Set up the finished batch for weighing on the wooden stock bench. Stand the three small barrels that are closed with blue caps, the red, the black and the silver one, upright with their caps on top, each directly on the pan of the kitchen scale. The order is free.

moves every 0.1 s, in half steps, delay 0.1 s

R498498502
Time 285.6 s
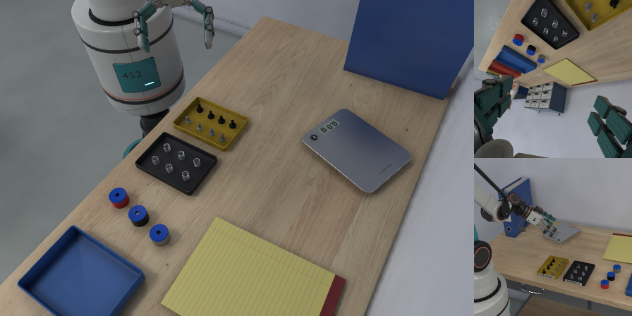C553 R463617409503564423600500504120e395501511

R492502497502498500500
R483510488504496501500
R467524472508492501500
R451540455514488504500
R441548444518484504500
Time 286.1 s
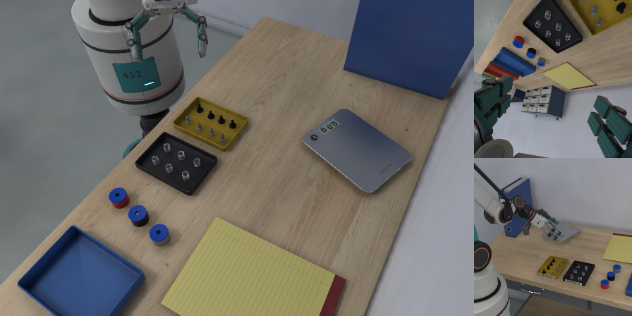C553 R458622404506568427600501509120e398500510

R437550439520484505460
R433550439519484507460
R431550439519484507460
R431550439521484507472
R433552441521484507500
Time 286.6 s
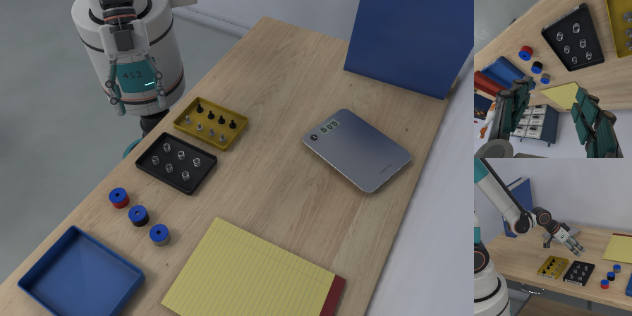C553 R441637387514580442597502526069e410500492

R433552439519482507500
R433552439519482507500
R441556442519484507500
R451560445519486507500
R469552458513490506500
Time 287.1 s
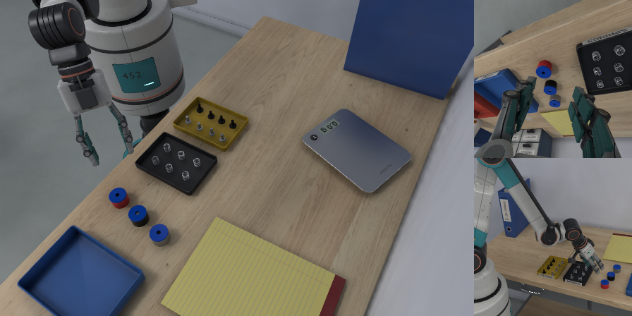C553 R424653370518590460591500542062e410507463

R487538474506496503500
R497520492
hold
R500498502
hold
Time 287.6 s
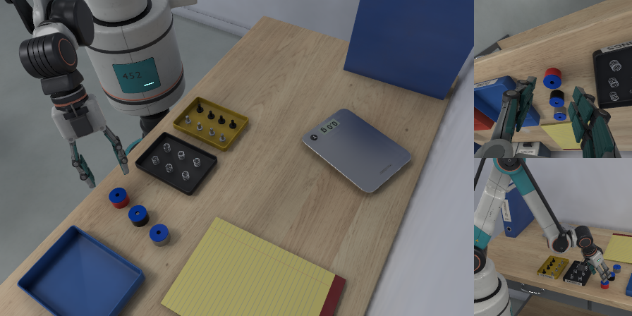C553 R421660365518592465589500545062e408513450

hold
hold
hold
R498494502
hold
hold
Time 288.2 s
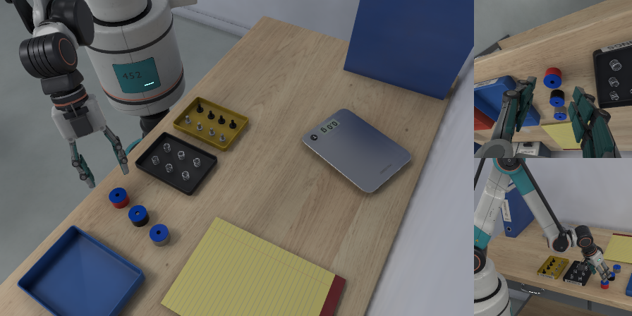C553 R421660365518592465589500545062e408513450

R500500502
R501508496
R503518490
R507538481
R509552475
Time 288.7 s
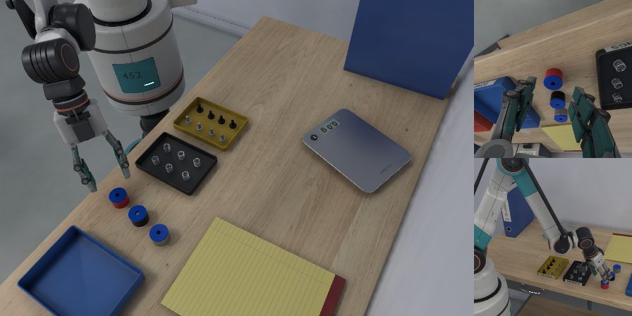C553 R422663363518592465589500545062e409515447

R509550477
R508538487
R505524495
R502514496
R500506498
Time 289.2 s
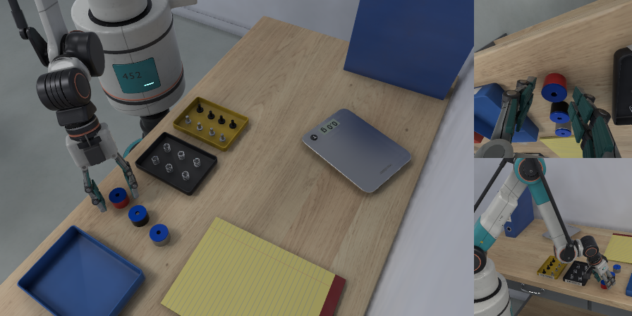C553 R424675358518592465589500545062e410524434

hold
hold
R498496502500500500468
hold
R500498502
hold
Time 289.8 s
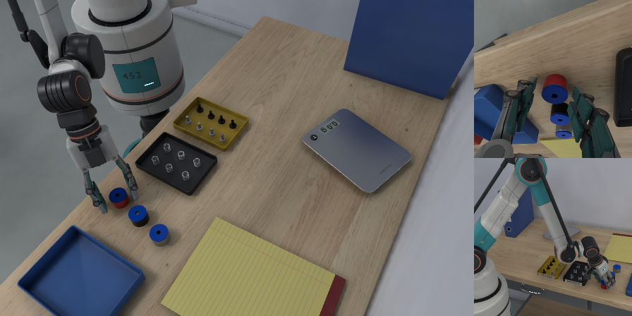C553 R424676358518592465589500545053e410525433

hold
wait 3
R500484500
R502466502
R511444506500498500500
R527432510500496500500
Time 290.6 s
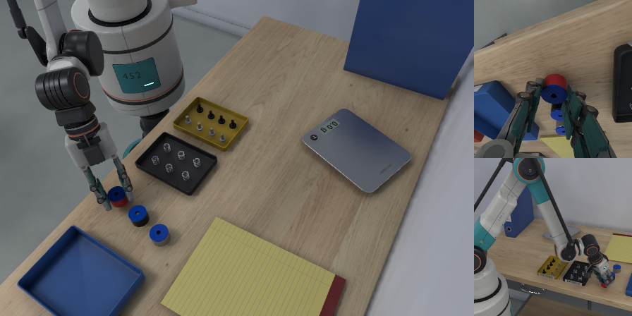C553 R424672358518592465589500545039e410523436

R554440517500492500500
R582456523498490500500
R598472525498490500500
R602482525498490498500
R601488527500490498500
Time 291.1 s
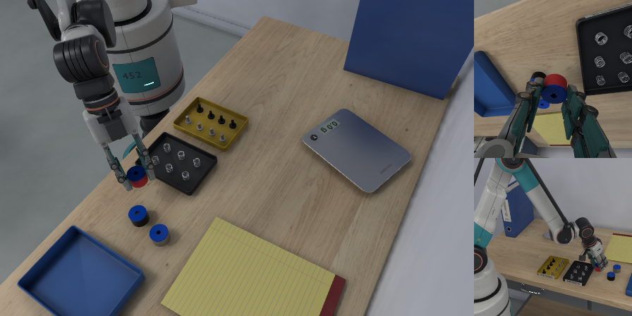C553 R441659362519592467586501551039e417514449

R601492529500488498500
R601494529500488498500
R599494527500490498500
R601494527500490498500
R601496527500488498500
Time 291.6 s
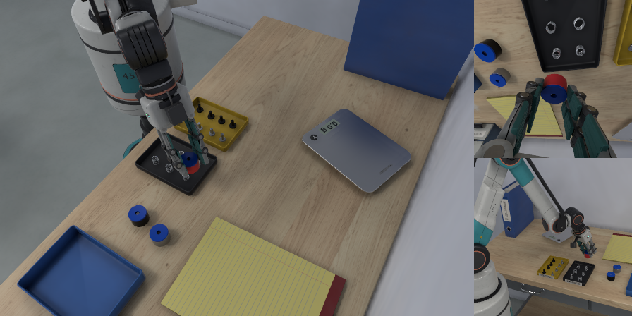C553 R470657369522592468581501559039e428514453

R599496527500488498500
R597496527500490498500
R599494527500490498500
R599494527500488498500
R599496527500488498500
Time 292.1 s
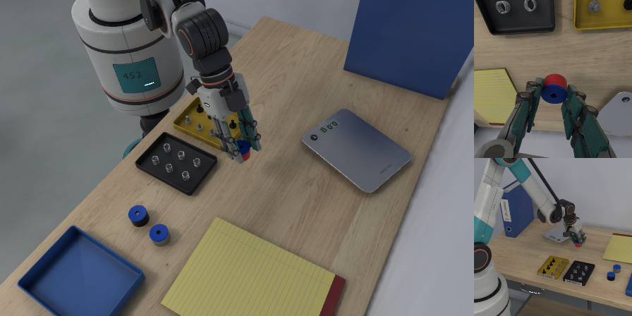C553 R498657376525592471575500567039e439516456

R599496527500490498500
R599496527500490498500
R599494527500488498500
R597494527500488498500
R597496527500490498500
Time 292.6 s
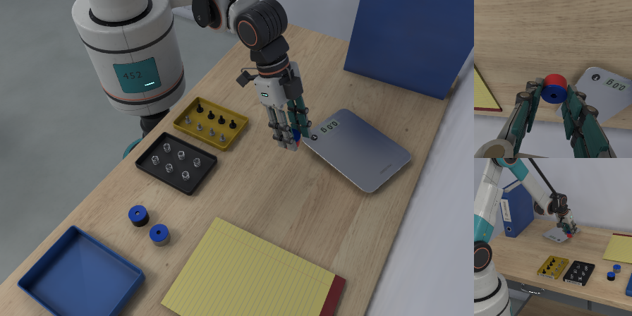C553 R527657384528592474567500574039e451520458

R599498527498490498500
R597500527498490498500
R593506526500490498500
R586512523500490498500
R558516516
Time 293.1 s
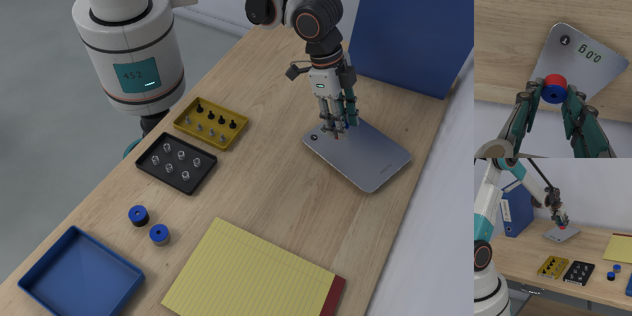C553 R554657391531592477560500580039e463527459

R529516510500496500500
R507508505
hold
hold
hold
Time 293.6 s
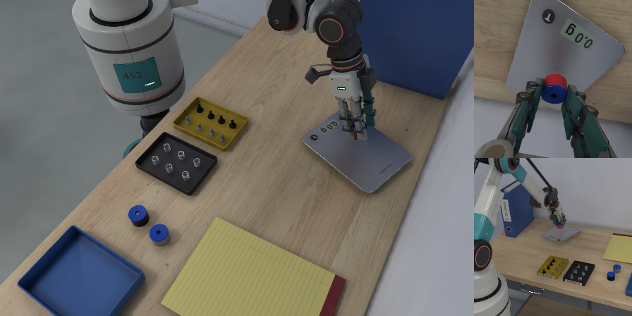C553 R563661393532592478557500582039e469531459

hold
hold
R496496499
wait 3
R501510496
R501526490
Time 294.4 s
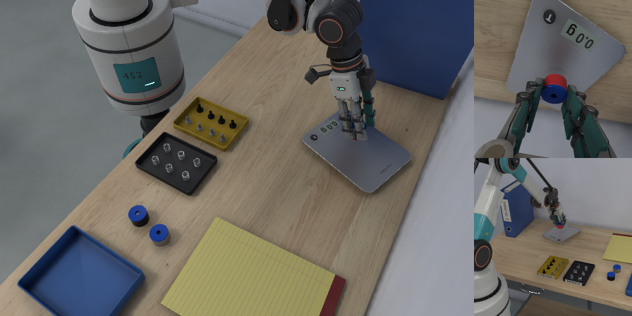C553 R563661393532592478557500582039e469531459

R501536492
R498536498
R498524502
R498510502
hold
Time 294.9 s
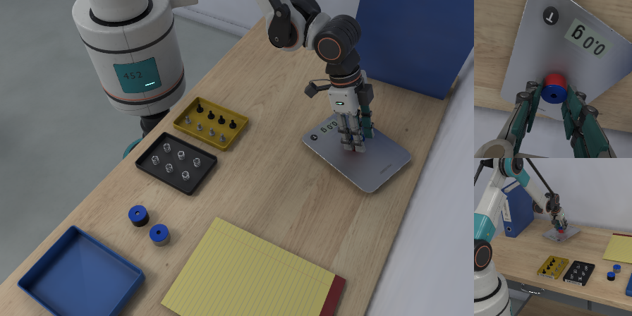C553 R564670391532592478557500582039e472537455

R498498502
hold
hold
R498496502500500498516
hold
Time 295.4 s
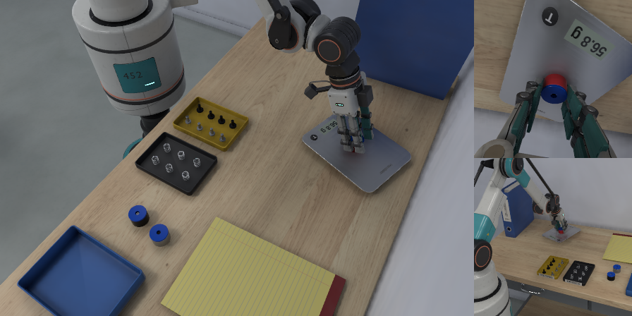C553 R564671391532592478557500582039e473538455

hold
hold
hold
hold
R494482503
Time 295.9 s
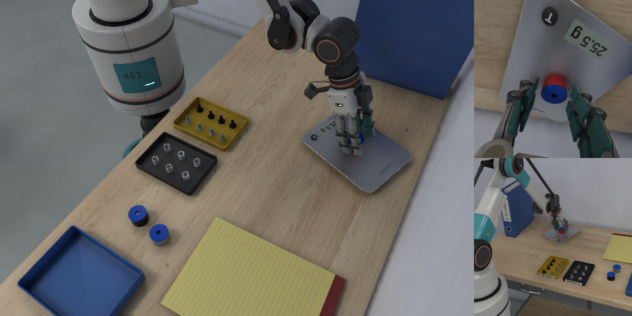C553 R564671391532592478557500582055e473538455

R487464506500502500500
R473442509500504500500
R457428504500506500507
R433436489498512500500
R413456474498516500500
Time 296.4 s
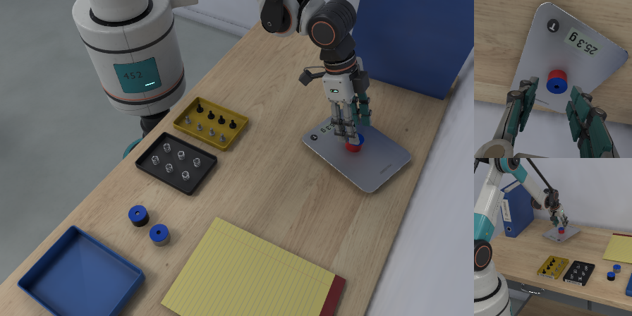C553 R558660392531592477559500580055e466529459

R402474463498518500500
R399486459500518500500
R399492459500518500500
R399496459498518500500
R399498457498518500500
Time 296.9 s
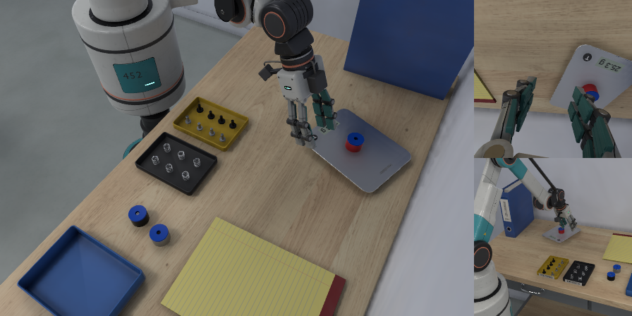C553 R533653382528592472572500570062e452520459

R397498456498518500500
R397498456498518500500
R399498457498518500500
R399498457500518502500
R399498457500518502500
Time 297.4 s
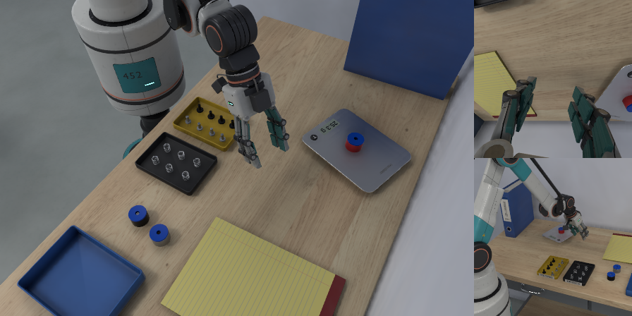C553 R505654370524591466582499557062e441517455

R399498457498518500500
R399498457498518500500
R399498457498518502500
R399498455498518502500
R399500455498518500500
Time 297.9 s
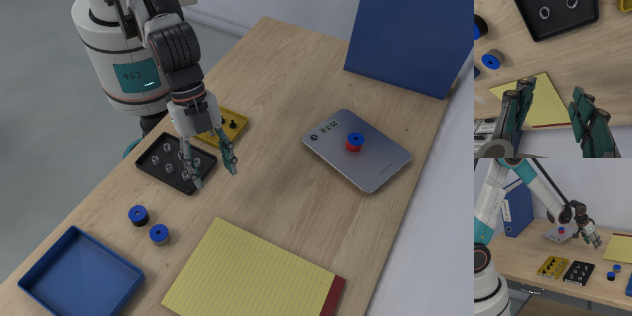C553 R477654357518591462591500542062e432516451

R401504455498518500500
R407512454498516500500
R417520455500516500500
R444522464
R475520479500504502500
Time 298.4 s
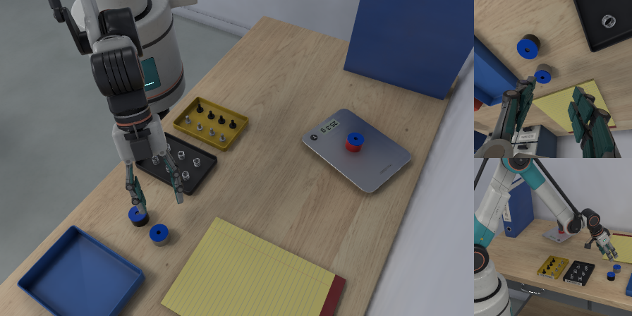C553 R452657344513590459596499527062e423518444

R493512491
hold
hold
hold
hold
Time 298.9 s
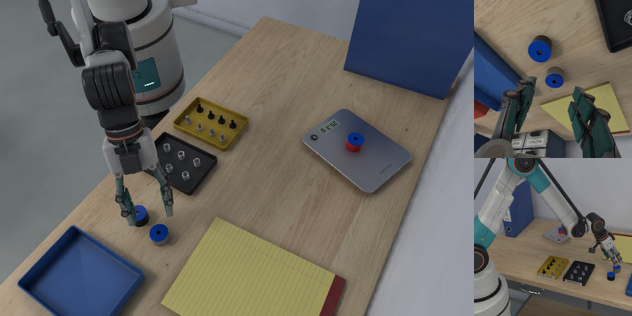C553 R448661341511590459597500526062e423521440

hold
R500498502
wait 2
R500506498
R503520492
R504538482
R505550478
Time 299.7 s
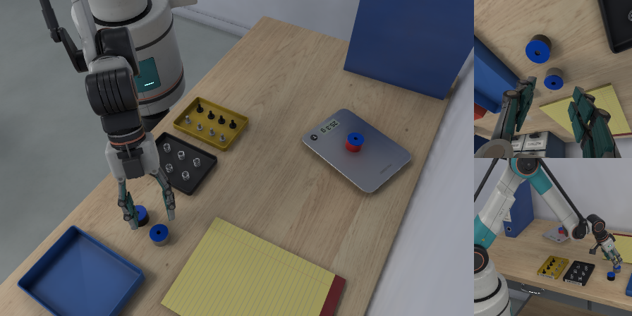C553 R449664340511590459597500526062e423523438

R505546478
R504536484
R501522492
R501512496
R500504498
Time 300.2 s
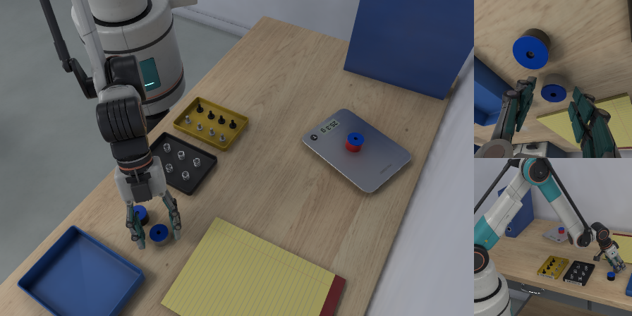C553 R451675335511590459597500526062e426532429

R498500500
hold
R498496502500500500468
hold
hold
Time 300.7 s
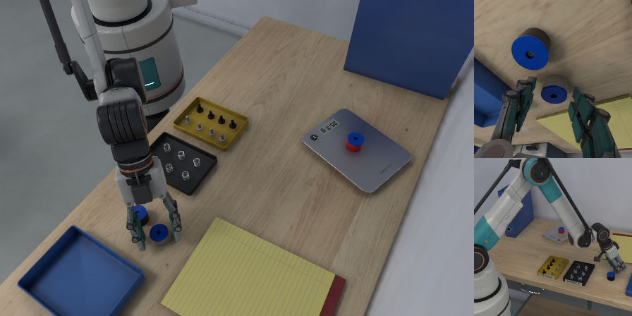C553 R451675334511590459597500526058e426532428

hold
hold
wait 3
R498482502
R502464502
R511444507498498500500
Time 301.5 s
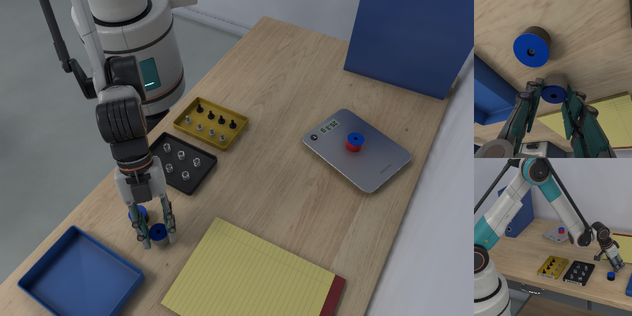C553 R451673334511591459597500526039e426532429

R526432514498494500500
R555438525500490500500
R580456537500486500500
R596472541498484500500
R597482543498482498500
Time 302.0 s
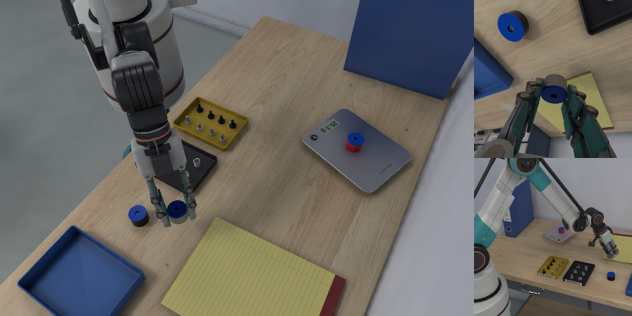C553 R465659341514590460594501534039e428522440

R597488543500482498500
R597492543500484498500
R597494543500484498500
R595494545500484498500
R595494545500484498500
